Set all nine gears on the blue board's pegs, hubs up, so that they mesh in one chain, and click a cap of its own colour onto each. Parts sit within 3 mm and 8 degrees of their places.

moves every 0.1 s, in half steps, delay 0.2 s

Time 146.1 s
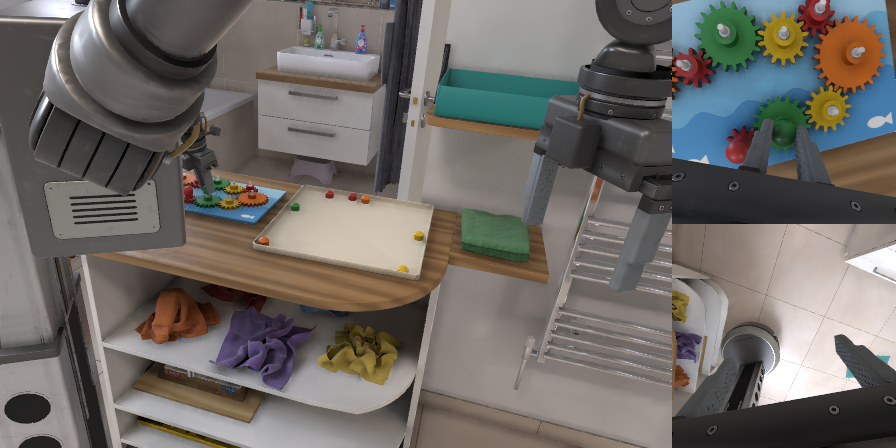C526 R560549352500600500528500404110e507471319 L421637573517597517572500431025e359531568

L500518500
L500522500
hold
hold
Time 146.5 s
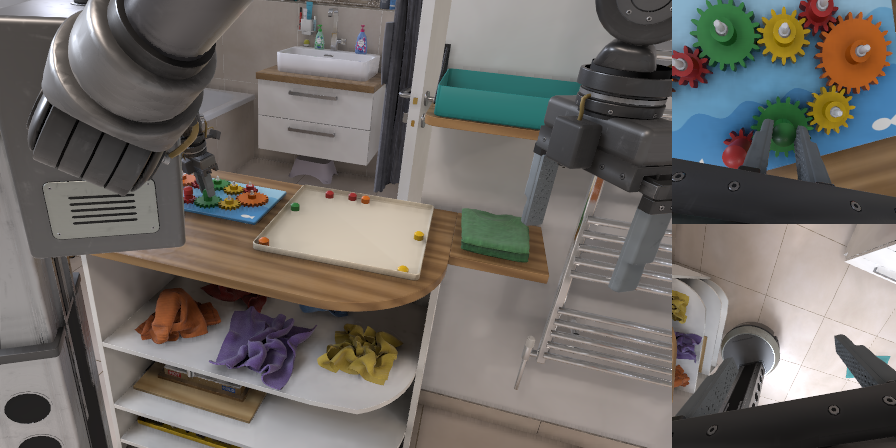C526 R559549351500600500528500404110e507471319 L421639573517597518572500431025e360532569

L498512499
L498502499497500501500
L500498500
L501494498
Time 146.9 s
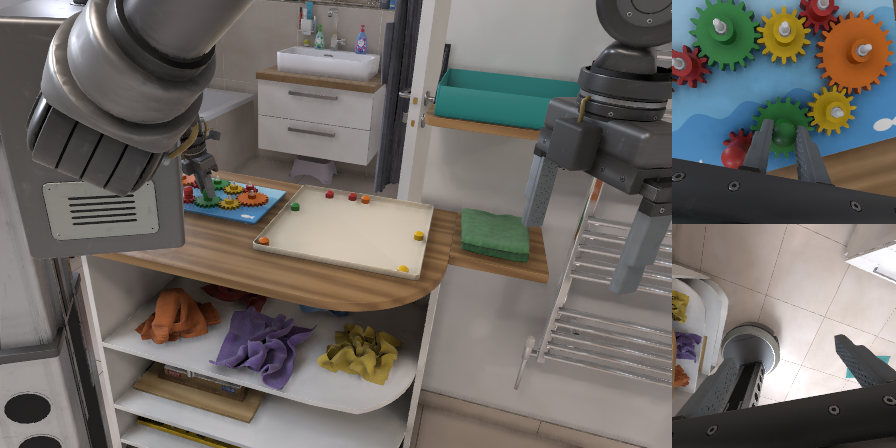C526 R559550351500600500528500404110e507471318 L421639573517597518572500431025e360532569

L501492498
hold
hold
hold
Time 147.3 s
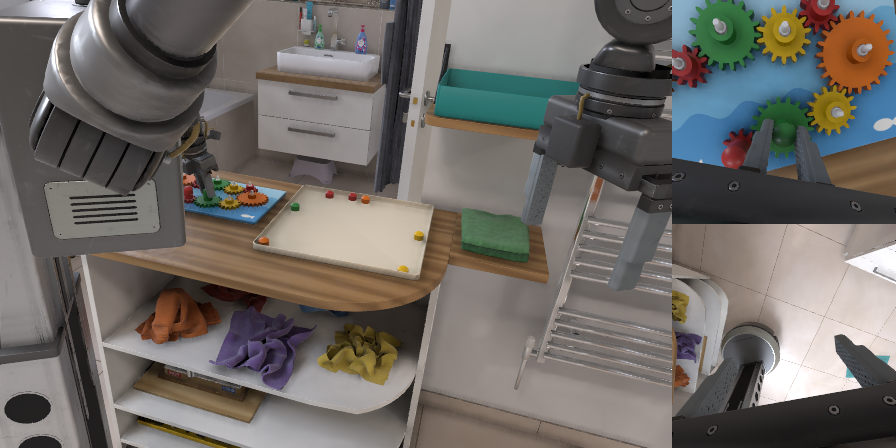C526 R559549352500600500528500404110e507471319 L421639573517597518572500431025e360532569

L501498498
hold
hold
hold
L500496500500500500510
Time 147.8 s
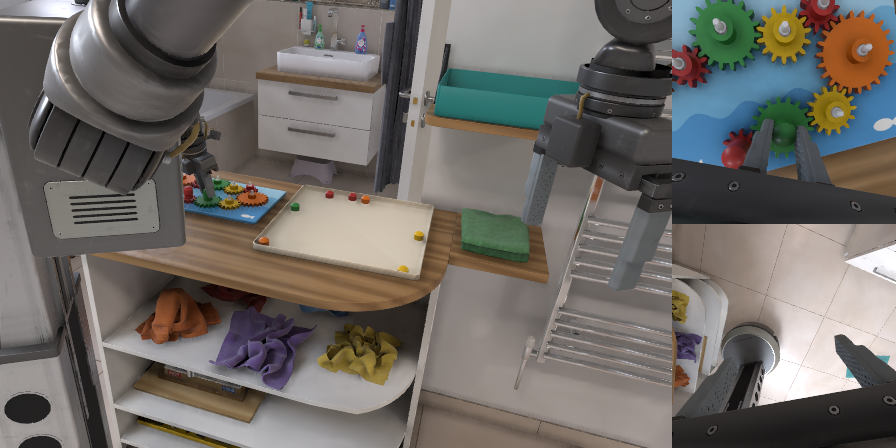C526 R559549352500600500528500404110e507471319 L421639573517597518572500431025e360532569

L500496500500500500509
hold
L499500497
hold
L498488499
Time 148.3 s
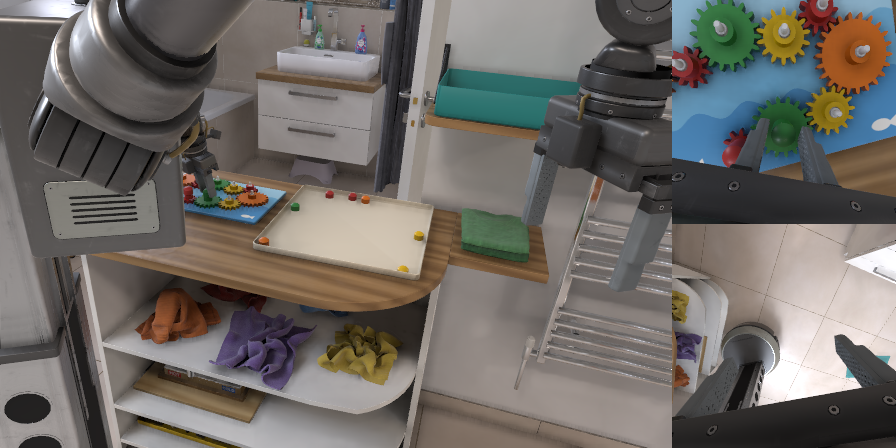C526 R559549352500600500528500404110e507471319 L421639573517597518572500431034e360532569

L500470500
L519456488500498500500
L547454471497496501500
L576466456497492503500
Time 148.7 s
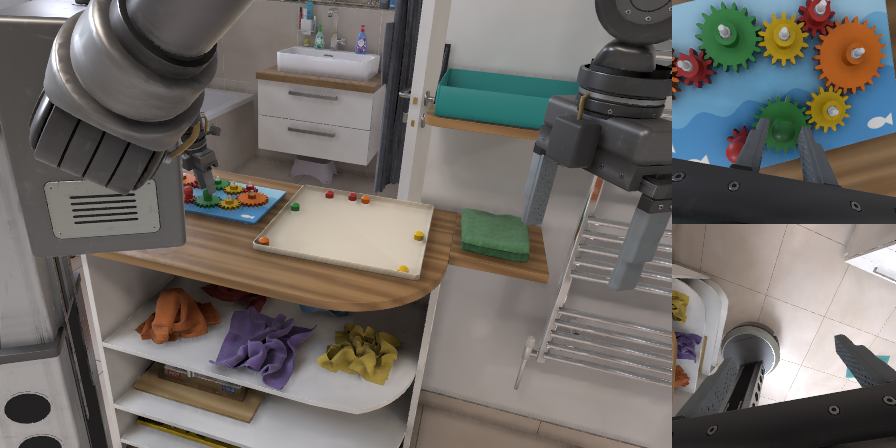C526 R560549352500600500528500404110e507471319 L421636573517597518572500431034e359531568

L595484446496490505500
L603500442496488505500
L603504441496488505500
L601504442497488503500
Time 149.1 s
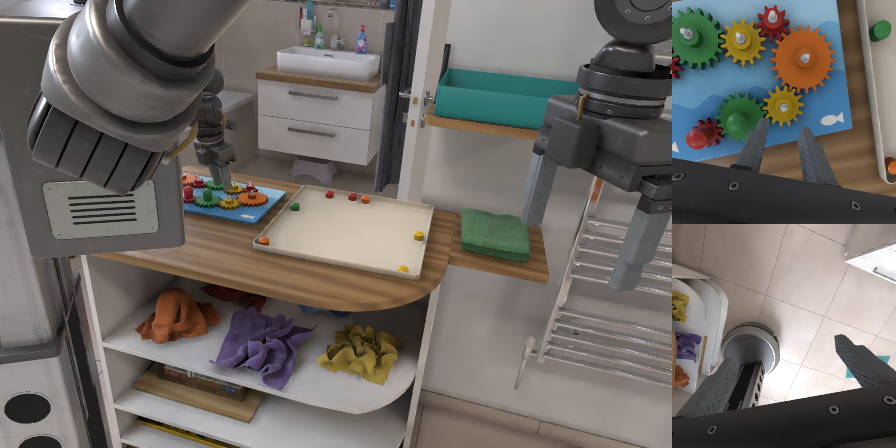C526 R559549352500600500528500404110e507471318 L436629563514598516576500435034e374531577

L600504439495488502500
L600506439495488502500e673518501
L602506440495488502500e671504487
L603506442497488503500e667490475
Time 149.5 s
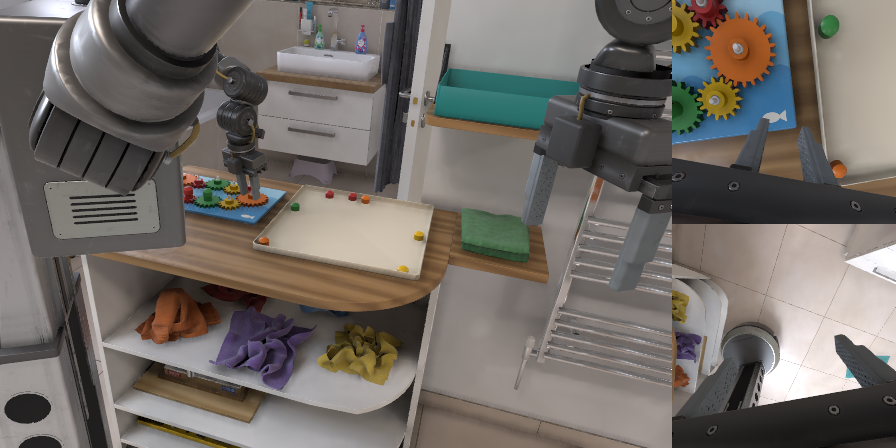C526 R559549352500600500528500404110e507471319 L456630552511598514581500441034e408538585

L603504442496488505500
L602504440494488504500e639486454
L600506439495488502500e626484449
L599506441496488500500
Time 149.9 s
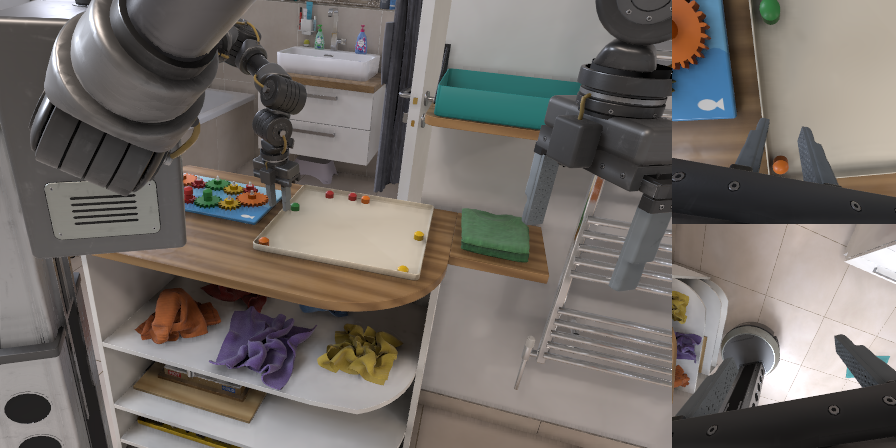C526 R560549352500600500528500404110e507471319 L476632540507599512585500448034e441537581

L602506440495488502500
L602506440495488502500
L602506440495490502500
L599506441496490500500
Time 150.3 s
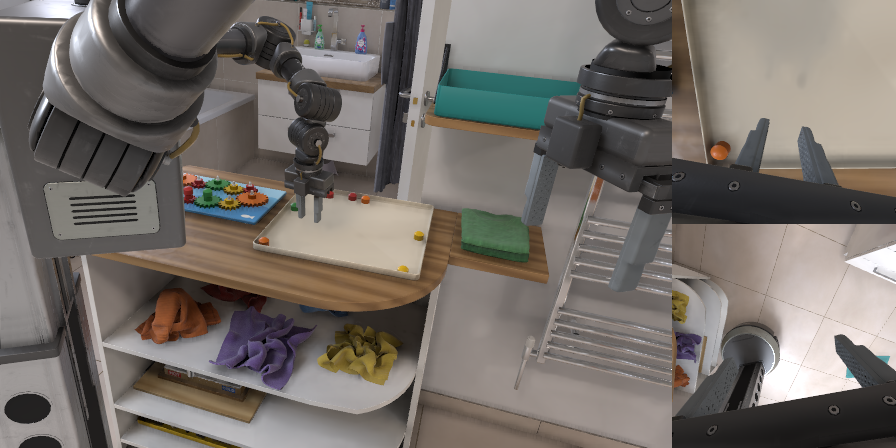C526 R559549352500600500528500404110e507471319 L496633529504599510590500455034e464536570

L601506442496488500500
L602504440496488500500
L601506442495490502500
L602506440496490500500e564506415
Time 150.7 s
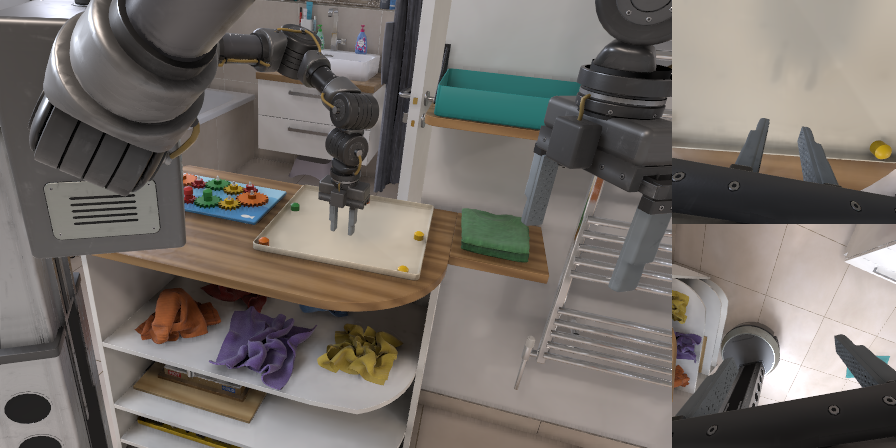C526 R559549352500600500528500404110e507471319 L517634517502600507593500463034e480538557

L602508440496488500500e562504408
L599510441494488500500
L593516445494488500500
L576520458496490500500
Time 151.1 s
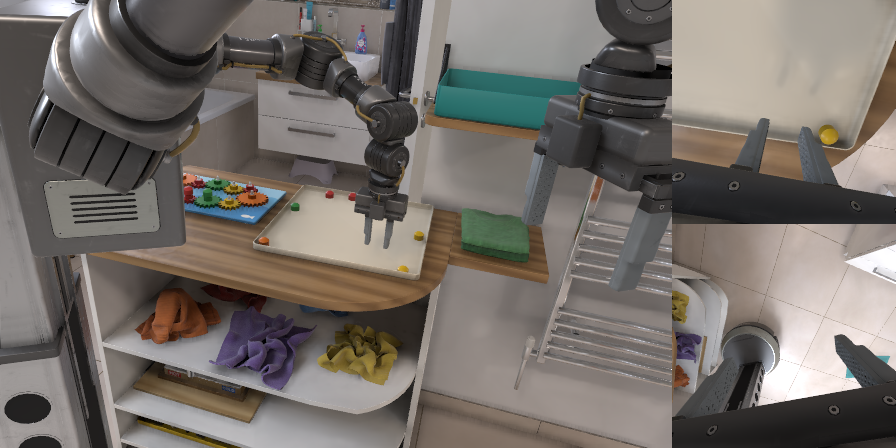C526 R560549352500600500528500404110e507471318 L536636505500600503595501470034e493539540

L546526475498492499500
L521522489498494499500
hold
L501502503
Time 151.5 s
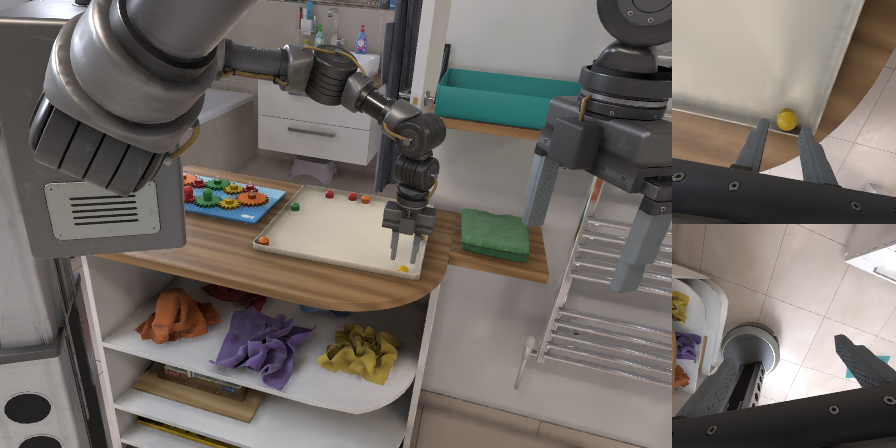C526 R560549352500600500528500404110e507471319 L549640497499600501597501476034e501544523

hold
hold
L500514500
L500528500
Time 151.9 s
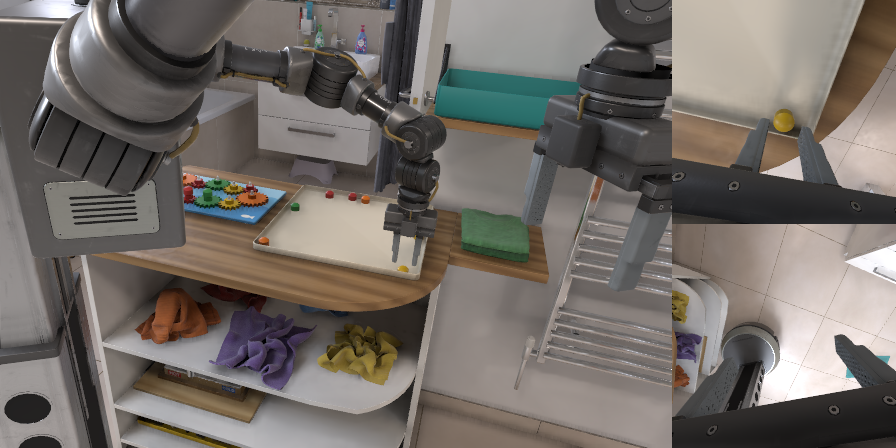C526 R559549352500600500528500404110e507471319 L550641497500600500597500477034e501545522

L499538502
L499534502
L500522500
L500508500
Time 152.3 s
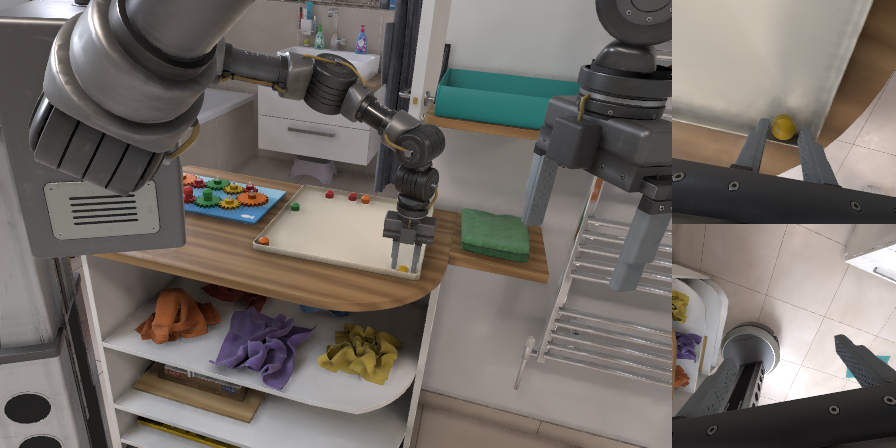C526 R560549352500600500528500404110e507471319 L550646497500600500597500477034e501548520

hold
hold
L500500500500500500478
hold
hold
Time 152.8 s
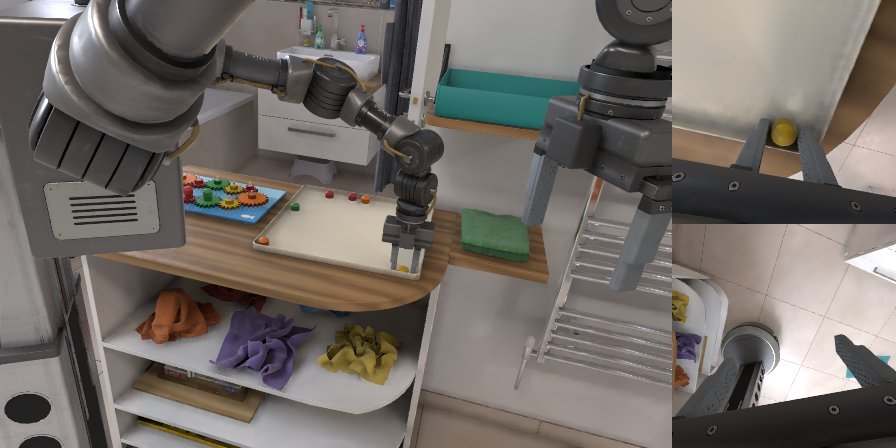C526 R559549352500600500528500404110e507471319 L550648497500600500597500477034e501550520

hold
L500490500
L500474500
L489454507
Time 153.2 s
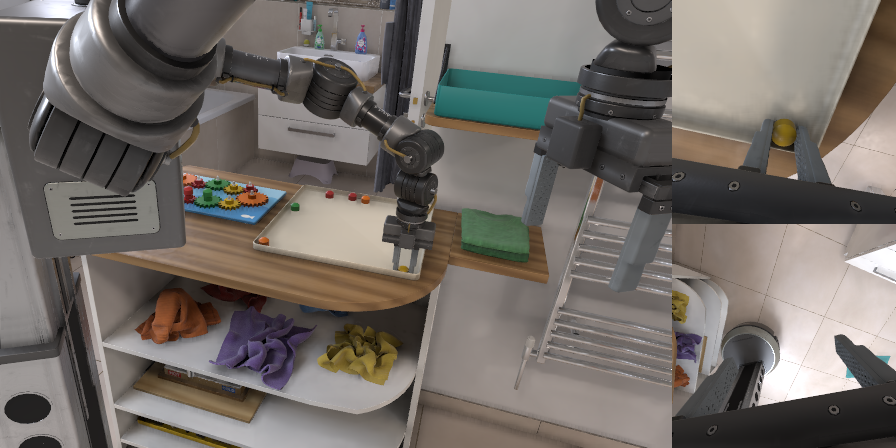C526 R560549352500600500528500404110e507471319 L550648497500600500597500477025e501550519

L470436518
L444436535
L421452551
L404476562
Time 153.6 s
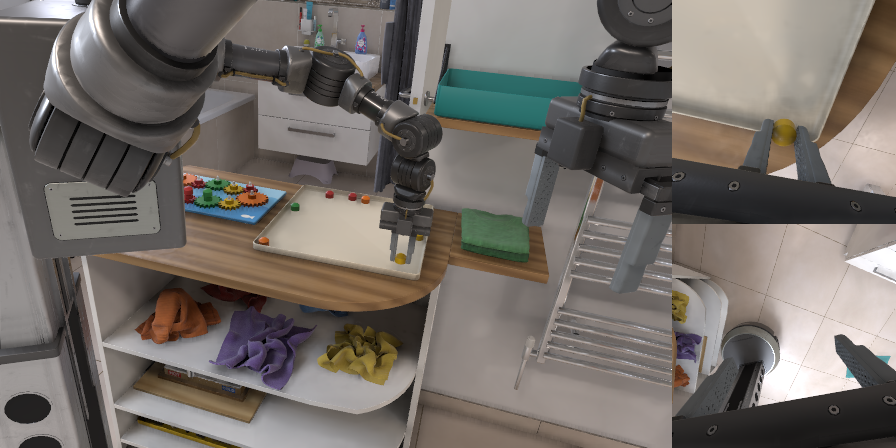C526 R560549352500600500528500404110e507471319 L547639499500600500597500477025e500545525

L399488565e433484603
L397494564e430486595
L398494562
L398496562
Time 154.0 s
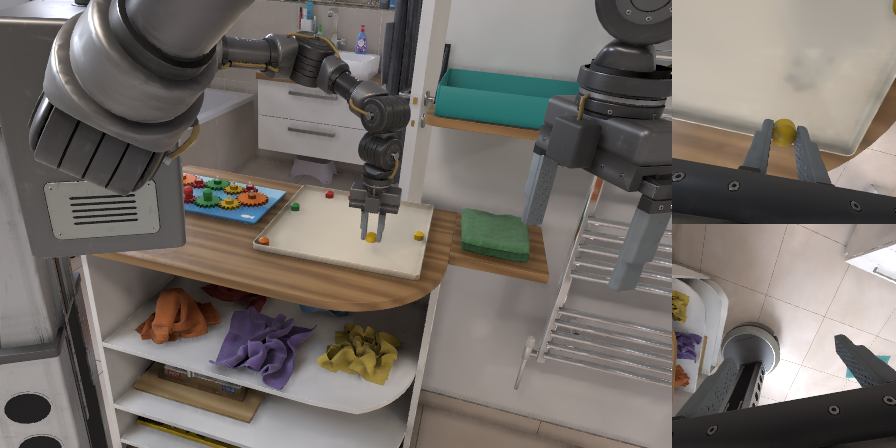C526 R559549352500600500528500404110e507471319 L528633511501600500597500477025e489540546

L400494563
L399496565
L399496565500500500500
L400496563
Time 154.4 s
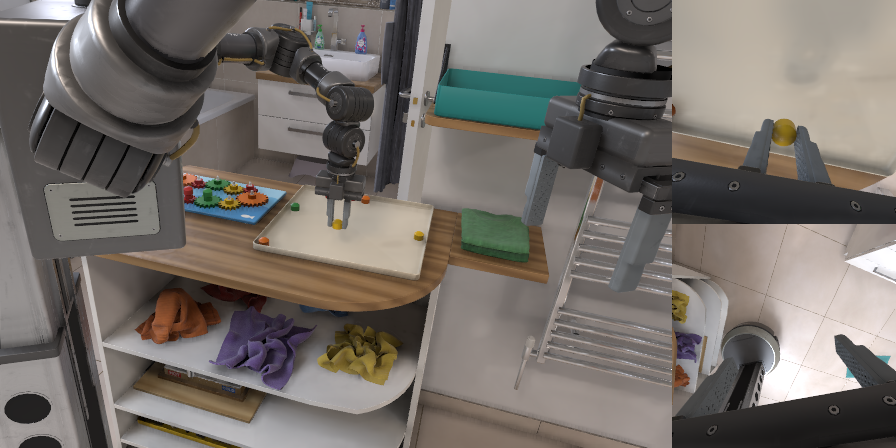C526 R560549352500600500528500404110e507471319 L508632523500600500597500477025e474538562

L400494563e397486558
L400494563
L399494565
L399496565
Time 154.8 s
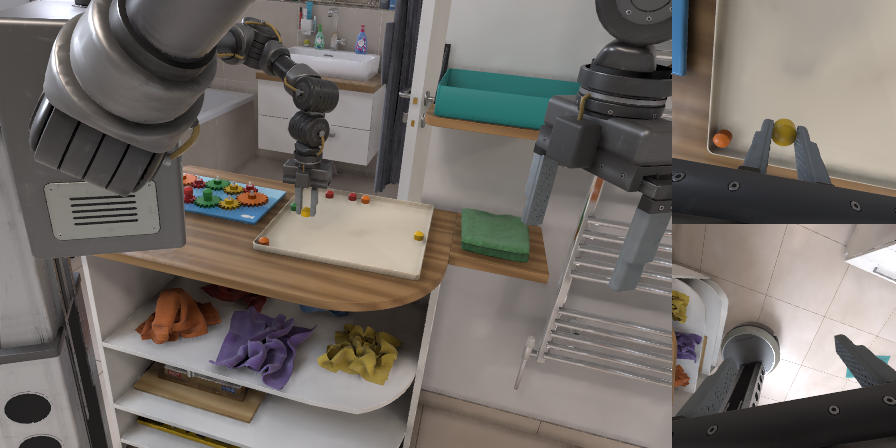C526 R560549352500600500528500404110e507471319 L489631536501600500597500477025e455537575

L399496565
L398496562
L400494563
L401494563
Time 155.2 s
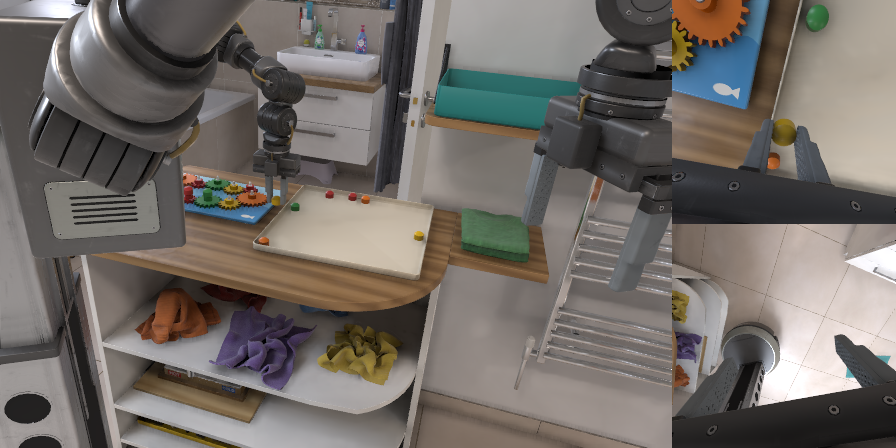C526 R560549352500600500528500404110e507471319 L469631548500600500597500477025e430536583

L401496563
L402502562
L405512558
L425524547
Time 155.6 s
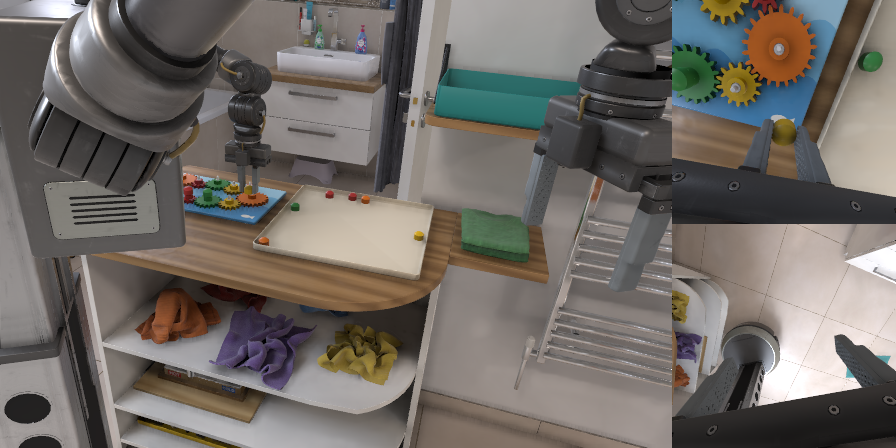C526 R559549352500600500528500404110e507471319 L449630561500600500597500477025e403535584

L456532526
L483530511
hold
hold
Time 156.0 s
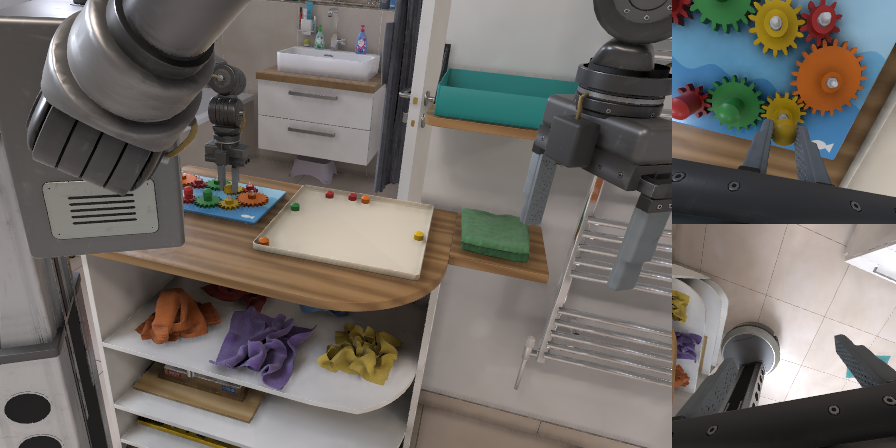C526 R559549352500600500528500404110e507471319 L436634569500600500597500477025e385534581

hold
hold
L500504500
L500510500
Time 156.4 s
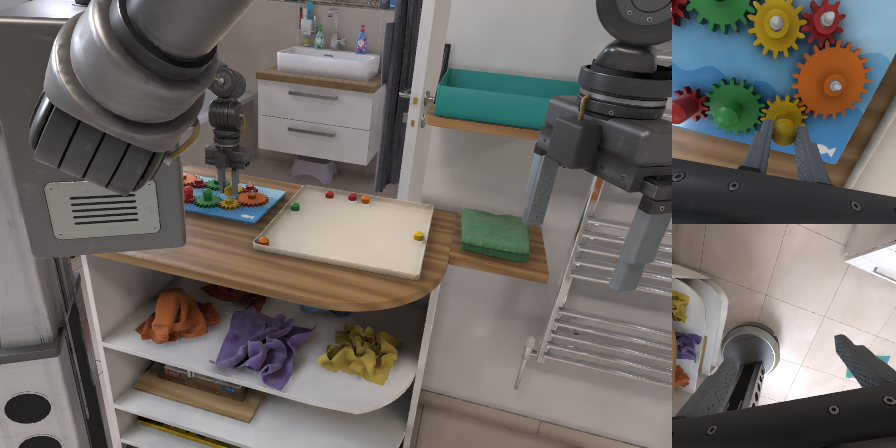C526 R559549352500600500528500404110e507471319 L436636569500600500597500477025e386534581

L500514500
L500516500
L500518500
L498518499
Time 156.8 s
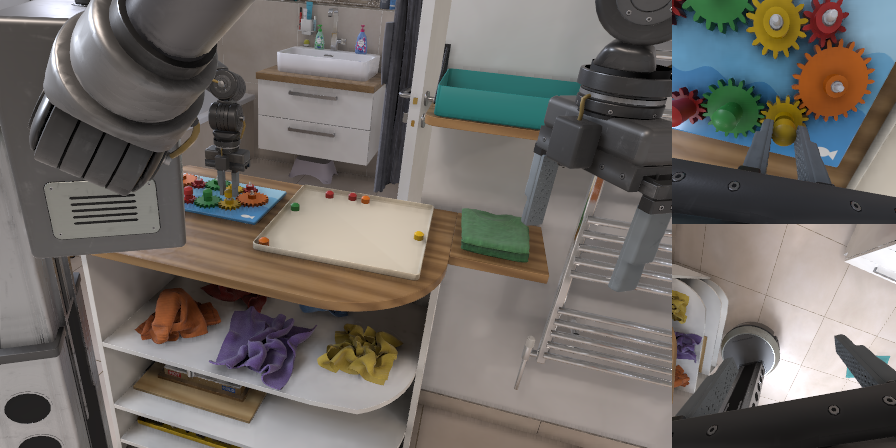C526 R560549352500600500528500404110e507471319 L436638569500600500597500477025e386534581

L500518500
L500522500
hold
hold
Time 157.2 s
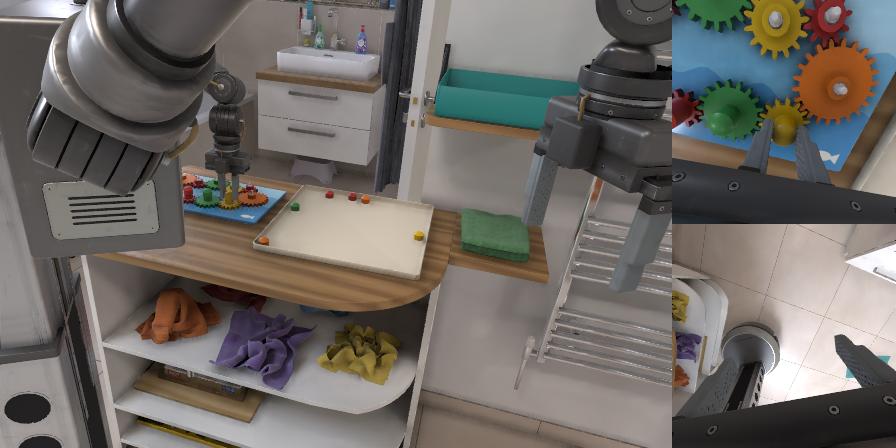C526 R559549351500600500528500404110e507471319 L436639569500600501597500477025e388534582

L500510500
L500502500
L500496500
L500492500
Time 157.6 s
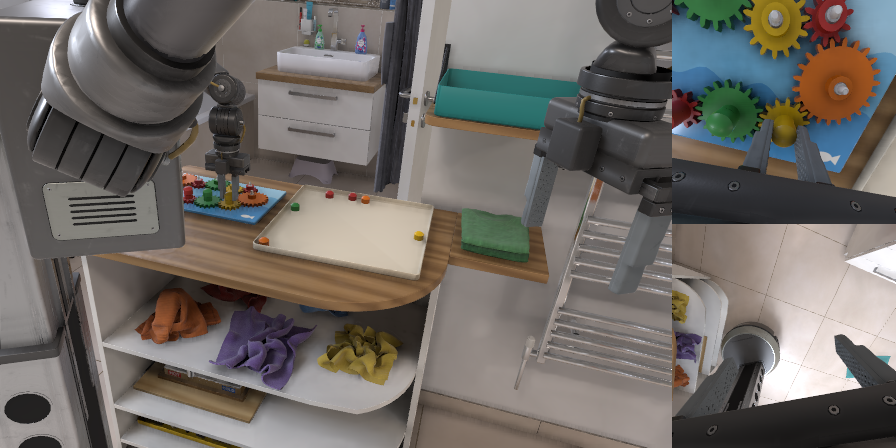C526 R559550352500600500528500404110e507471318 L436640569500600501597500477025e388535582

hold
hold
hold
L501500498
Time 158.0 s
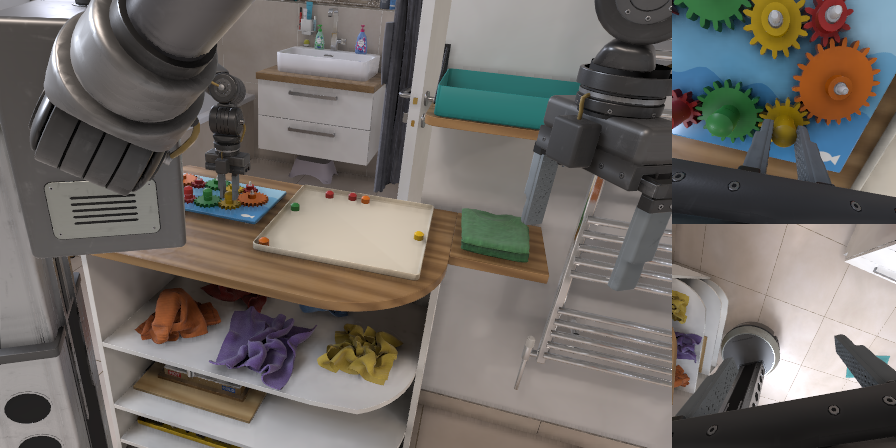C526 R559549352500600500528500404110e507471319 L436640569500600500597500477025e387535582

hold
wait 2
L500500500
hold
hold
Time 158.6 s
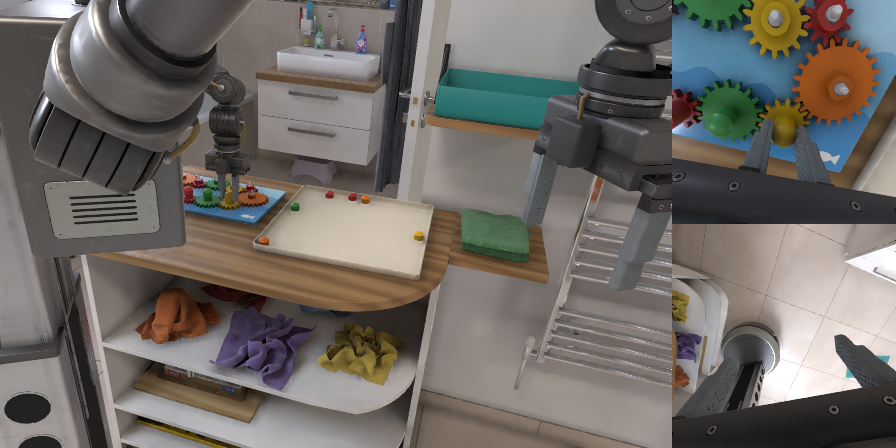C526 R559549352500600500528500404110e507471319 L436640569500600500597500477025e388535582

hold
hold
L500500500500500500513
hold
hold
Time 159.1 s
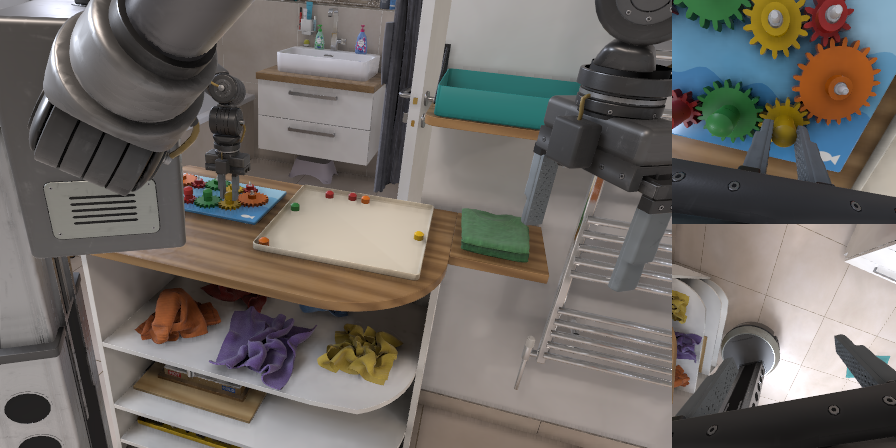C526 R559549352500600500528500404110e507471319 L436640569500600500597500477025e388535582

hold
L498488499
L498470499
L507454486
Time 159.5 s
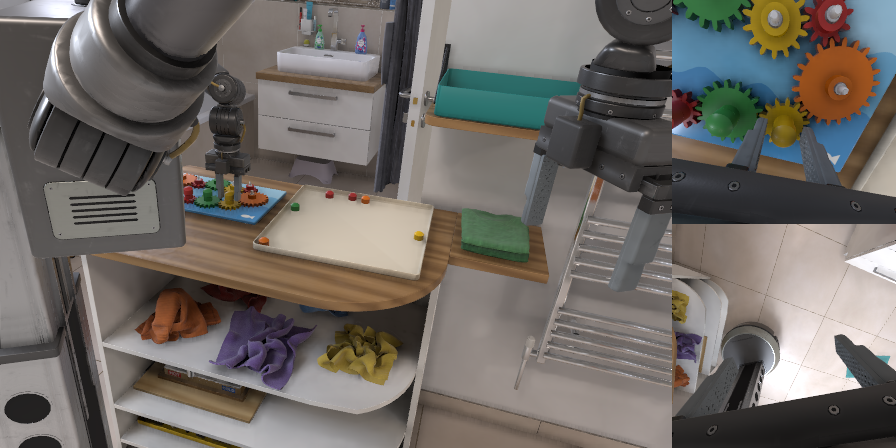C526 R559549352500600500528500404110e507471319 L436640569500600500597500477038e388535582

L528448459
L545460431
L558482413
L564500402
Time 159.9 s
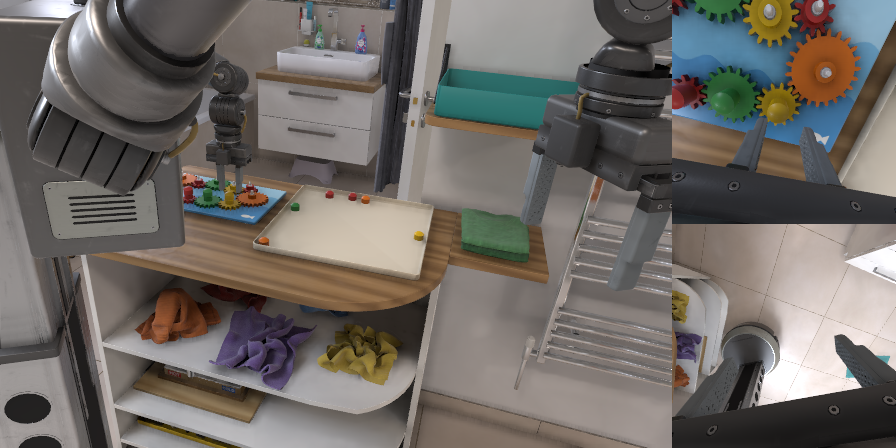C526 R559549352500600500528500404110e507471319 L439631564501600500597499477038e387534581

L565510401
L563516400e655522503
L561520401
L561524405
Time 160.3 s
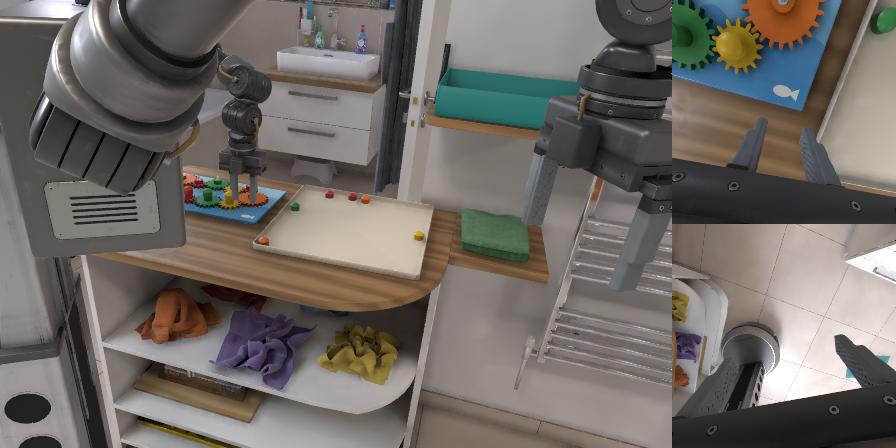C526 R560549352500600500528500404110e507471319 L452631545500600500597500477038e409537585

L558532409
L547534426
L531534452
L515526476
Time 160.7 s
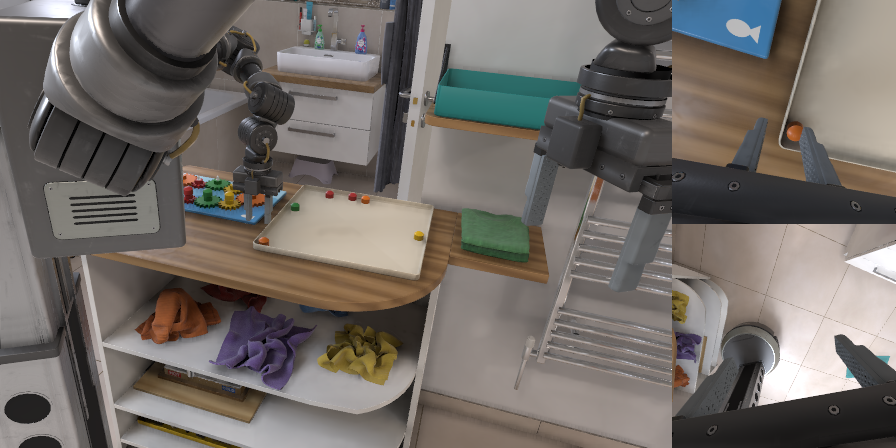C526 R560549352500600500528500404110e507471319 L463637527500600501597500477038e440543580

hold
hold
L497500501
hold
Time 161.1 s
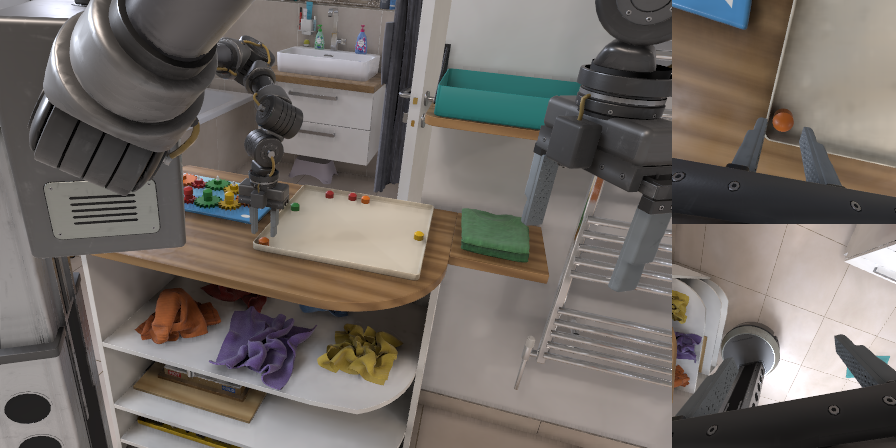C526 R559549352500600500528500404110e507471319 L466641522500600500597500477038e450548576

L500502500
L499512502
L499520502
L509520499
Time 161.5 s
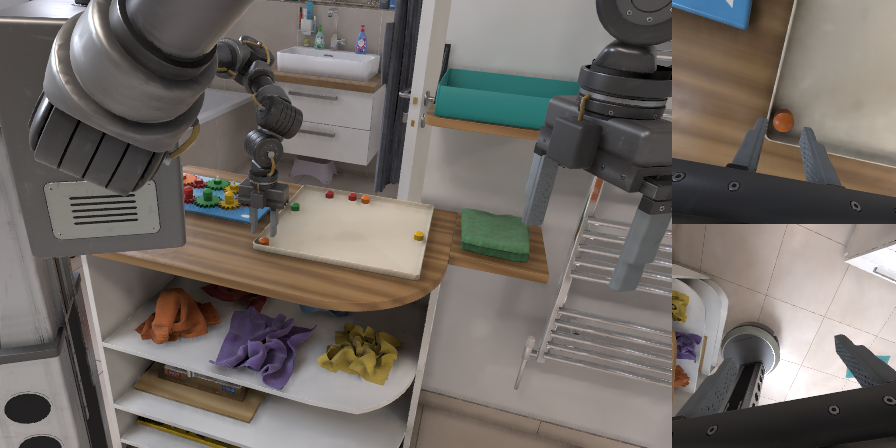C526 R560549352500600500528500404110e507471319 L466641522500600500597500477038e450549576

L521512495
L526506493
L524502494
L510498497
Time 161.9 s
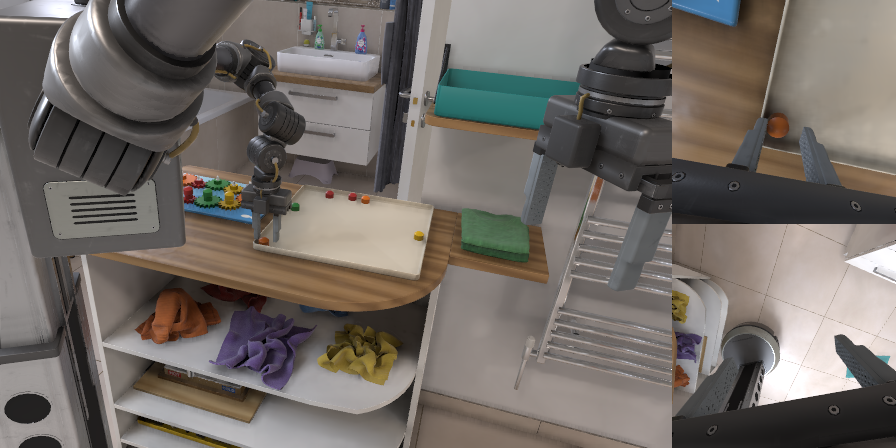C526 R559549352500600500528500404110e507471319 L469644522500600500597500477038e451551575

L493494502
L488494504
hold
hold
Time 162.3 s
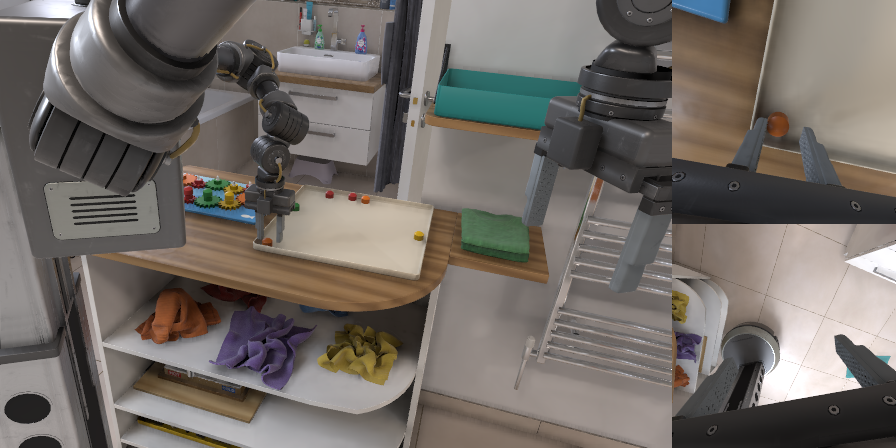C526 R560549352500600500528500404110e507471318 L470644521500600500597500477038e453551574

hold
L496490499499500502496e504488501
L494482500e503482503
L493482502
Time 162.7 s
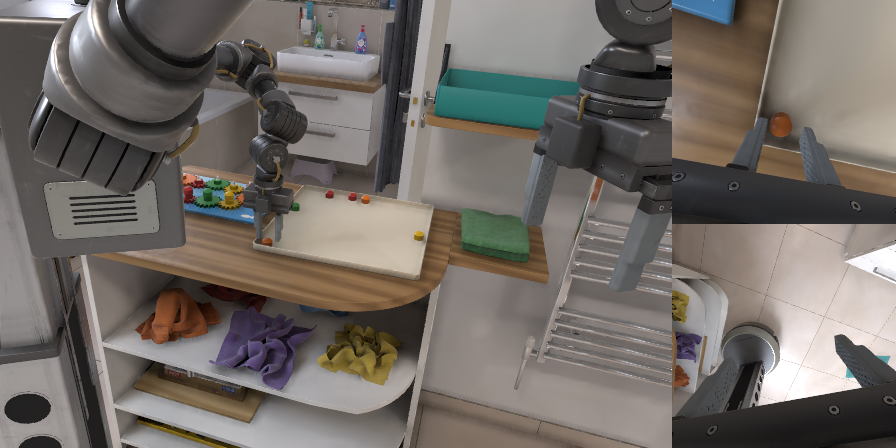C526 R560549352500600500528500404110e507471319 L469643522500600500597500477038e452550575

hold
L500498500
hold
hold
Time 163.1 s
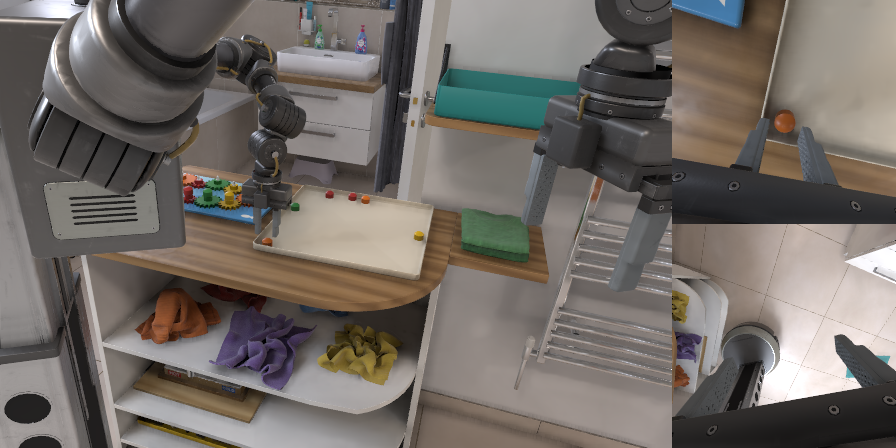C526 R559549352500600500528500404110e507471319 L468641522500600500597500477034e452548575

hold
hold
L500514500
L500528500
L500538500
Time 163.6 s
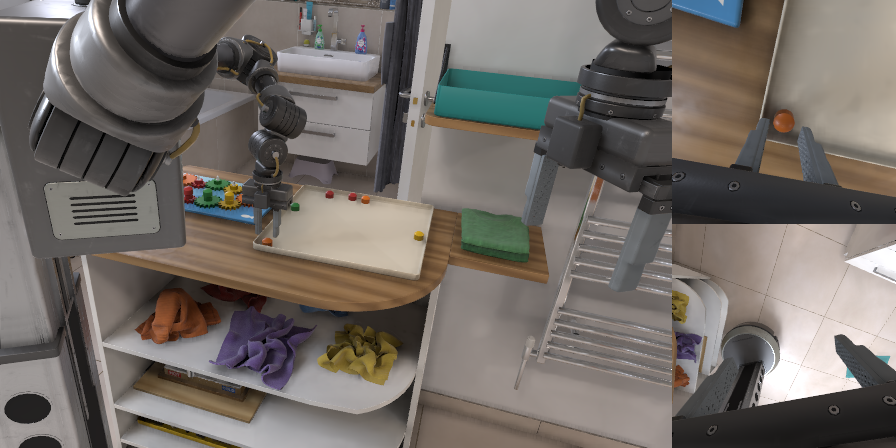C526 R560549352500600500528500404110e507471319 L468641522500600500597500477034e452548575

L500536500
L499524502
hold
hold
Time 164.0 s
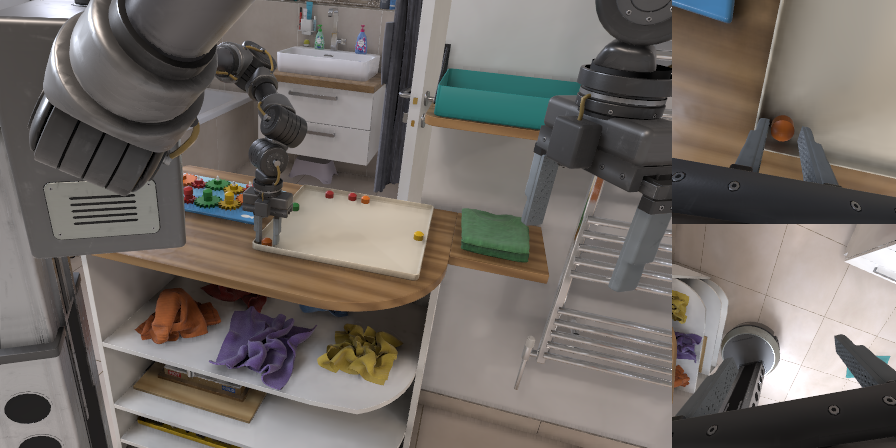C526 R560549352500600500528500404110e507471319 L468647522499600500597501477034e452552574

hold
L498500499501500498478
hold
L500500500500500500500
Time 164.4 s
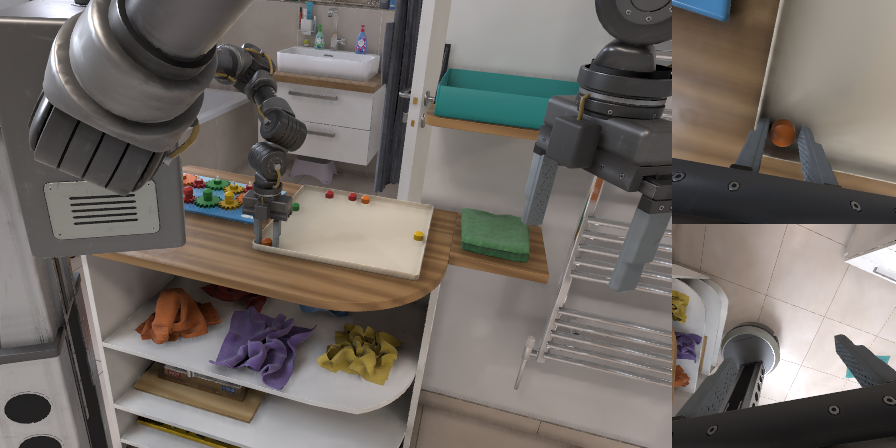C526 R559549352500600500528500404110e507471319 L468648522500600500597500477034e451553574

L500500500
hold
hold
L500498500
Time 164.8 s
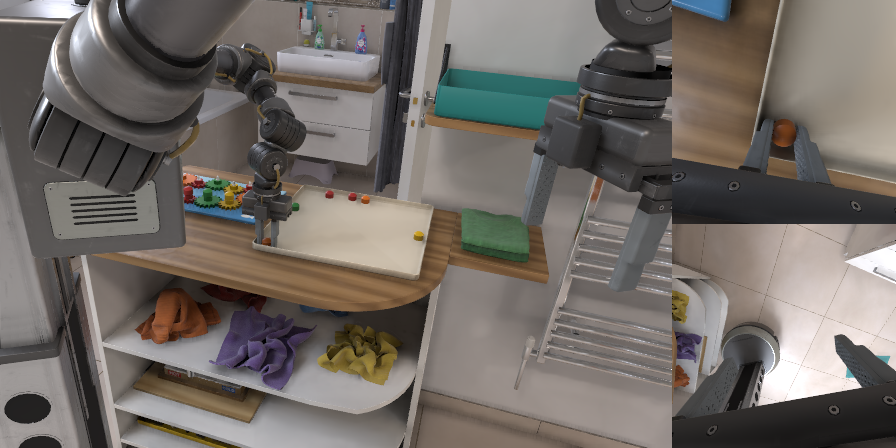C526 R559549352500600500528500404110e507471319 L468648522500600500597500477025e451553574

L500484500
L499466502
L495442519
L487430540
L478436569
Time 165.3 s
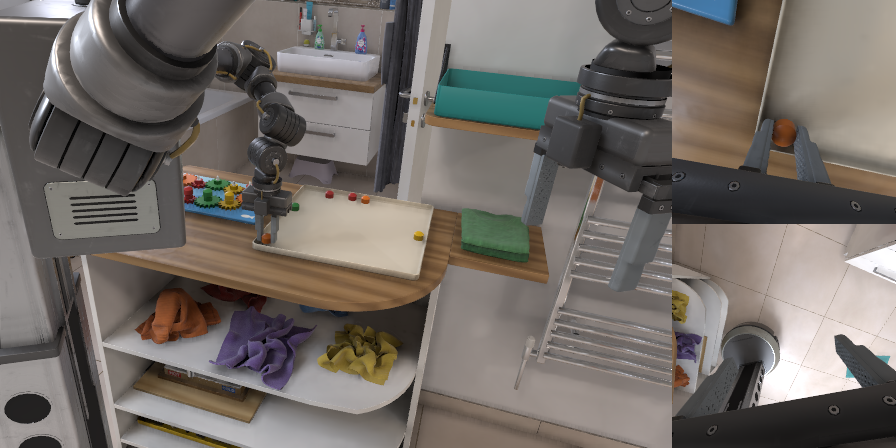C526 R560549352500600500528500404110e507471319 L468644522500600500597500477025e451551575

L470456591
L466474607
L465482611
L467486611
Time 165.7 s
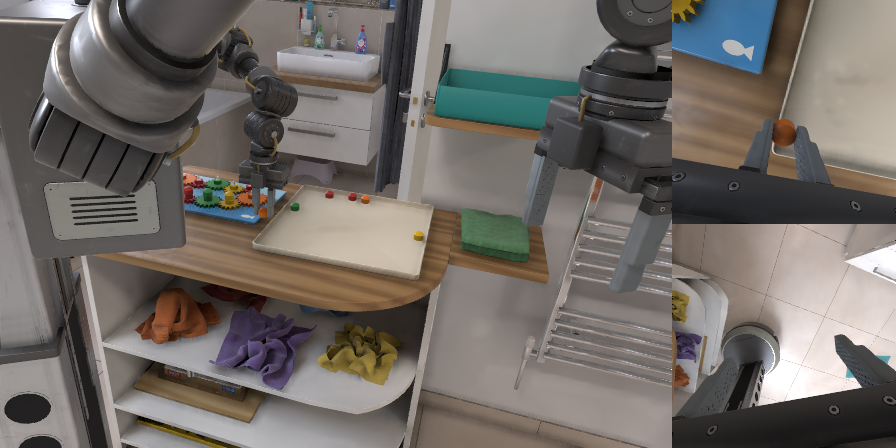C526 R560549352500600500528500404110e507471319 L464633536500600500597500477025e436541582

L467488611
L467492610
L466496609
L467506605
